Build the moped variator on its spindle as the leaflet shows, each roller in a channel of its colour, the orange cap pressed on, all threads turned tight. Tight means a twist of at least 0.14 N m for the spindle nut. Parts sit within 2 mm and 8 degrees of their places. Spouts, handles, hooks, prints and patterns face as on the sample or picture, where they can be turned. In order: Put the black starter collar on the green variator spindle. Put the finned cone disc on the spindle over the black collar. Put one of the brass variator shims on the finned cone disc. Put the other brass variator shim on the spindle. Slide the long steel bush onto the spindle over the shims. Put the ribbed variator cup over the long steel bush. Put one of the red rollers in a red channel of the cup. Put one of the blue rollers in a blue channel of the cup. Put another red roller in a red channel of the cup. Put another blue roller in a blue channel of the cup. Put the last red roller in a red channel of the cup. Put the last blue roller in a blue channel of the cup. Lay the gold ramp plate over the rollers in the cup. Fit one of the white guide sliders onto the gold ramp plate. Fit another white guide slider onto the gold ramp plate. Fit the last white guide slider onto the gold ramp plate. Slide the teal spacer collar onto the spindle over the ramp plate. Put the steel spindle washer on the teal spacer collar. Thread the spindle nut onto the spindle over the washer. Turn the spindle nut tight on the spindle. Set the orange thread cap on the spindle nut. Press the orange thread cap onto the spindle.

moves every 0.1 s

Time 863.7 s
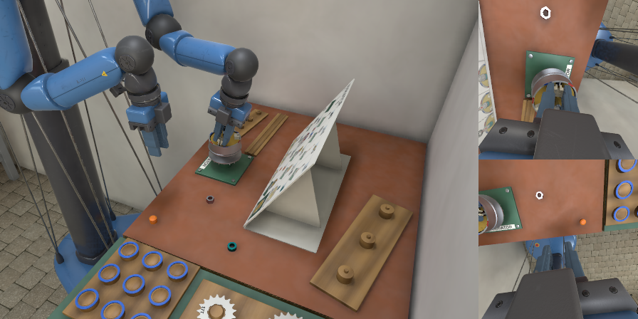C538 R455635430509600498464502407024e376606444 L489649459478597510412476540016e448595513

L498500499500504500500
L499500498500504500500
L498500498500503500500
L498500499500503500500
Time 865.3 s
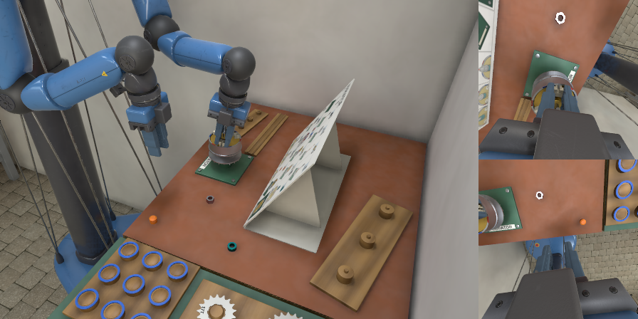C538 R455635430509600498464502407024e376606444 L490650458484599504404483524016e446597515

L500501500499498494500
hold
hold
hold
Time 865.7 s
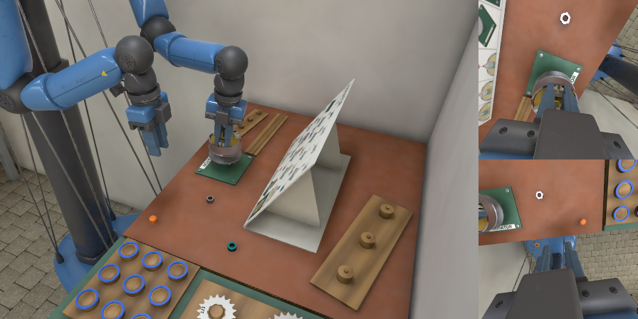C538 R454635430509600498464502407024e376606444 L490650458489599503403489522016e444598516

hold
hold
hold
hold
L500500500499500496500
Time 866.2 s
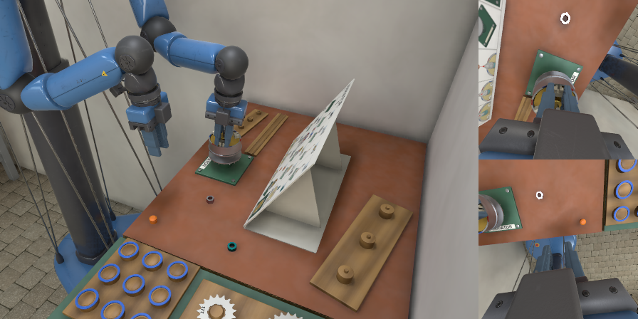C538 R455635430509600498464502407024e376606444 L490650458490599502403490522016e444598516

L499501500498500492500
L498502501498503492500
L497502502498508495500
L496501503499512498500
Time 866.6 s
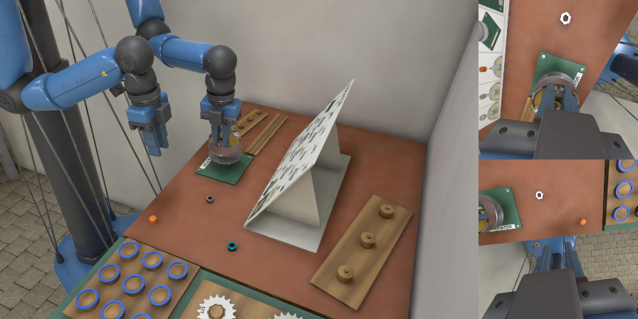C538 R454635430509600498464502407024e376606444 L489651458500600500405500530016e439600520

L496500502500515499500
L497501502500514500500
L498500502500511500500
L499500502
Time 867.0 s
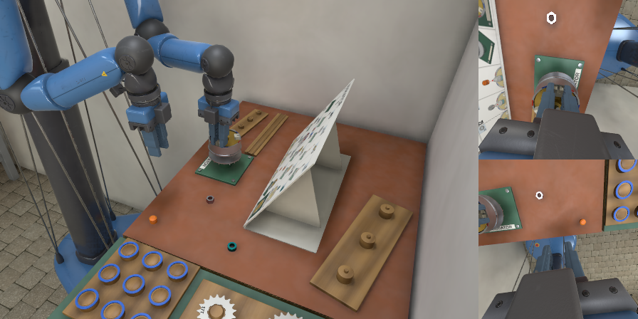C538 R455636430509600498464502407024e376606444 L488651459500600499412500547016e438601521

hold
L500500501501498500500
L501500500501496500500
L501500499500495500500
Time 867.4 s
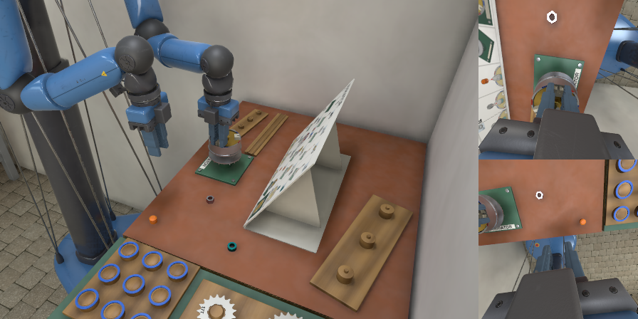C538 R454635430509600498464502407024e376606444 L488651459500600500410500544016e438601521

L501500498500495500500
L501500499500497500500
hold
hold
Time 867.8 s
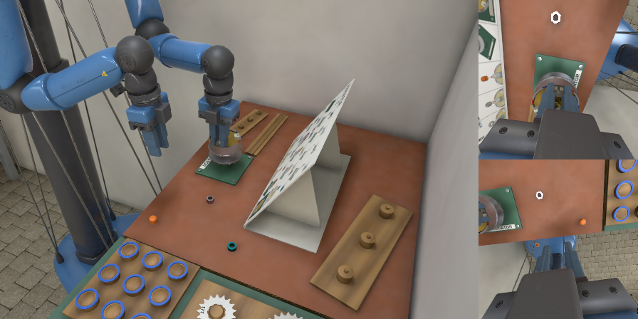C538 R455635430509600498464502407024e376606444 L488651459500600500409500541016e439601520

hold
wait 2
L500500500500499500510
L500500500500499500508
L500500500500500500500
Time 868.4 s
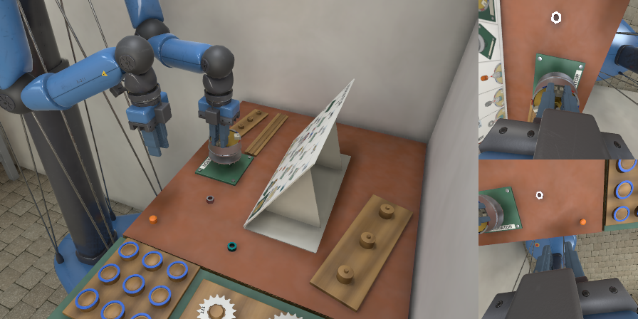C538 R455635430509600498464502407024e376606444 L488651459500600500408500540016e439601520

hold
R501500499500500500513 L500498500
R505504495500501500500 L499491499
R512510490500503501500 L497484499
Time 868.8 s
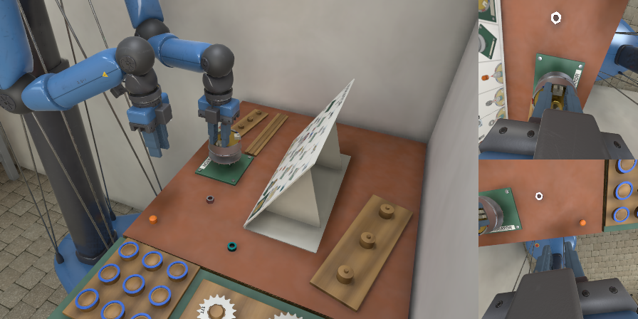C538 R455636429509600498464502407029e376606444 L488649458500600500408500540024e439601520

R522518482501506501500 L486482501
R529524474501508502500 L475485505
R532527471501509502500 L468494519
R533528470501509502500 L466502534
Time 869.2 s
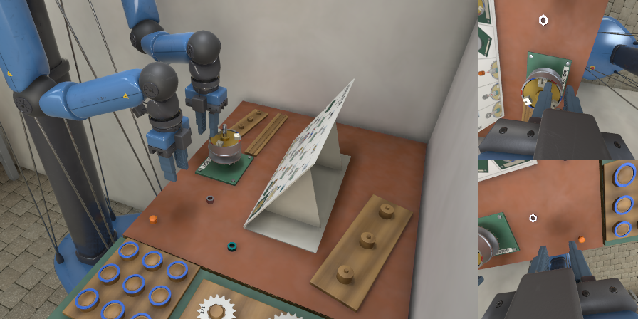C538 R467646418506600499453502412037e389606441 L479644462500600500408500540024e433603525

R534527471500509501500 L466506542
R534527471500509501500 L467507544
R534527470500509502500 L467507543
R534528470500509502500 L468506542
